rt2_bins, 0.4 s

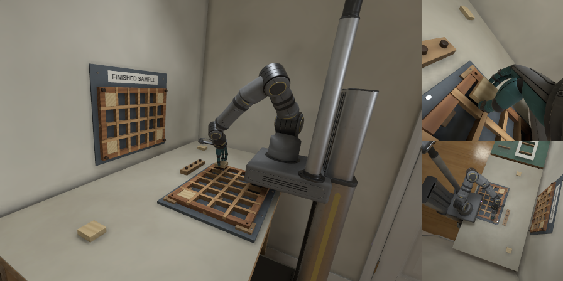R 335 32 862, -6 -5 -100, -2 -100 6, 44, tips 13 10 104, 20 66 105, 5 66 105. Base. Camera 0 943 1236, 39 -88 -27, -90 -43 9

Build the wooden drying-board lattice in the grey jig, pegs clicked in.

0 129 127 121 126 127 126 162 128 128 128 128 128 128 128 128 128 128 128 128
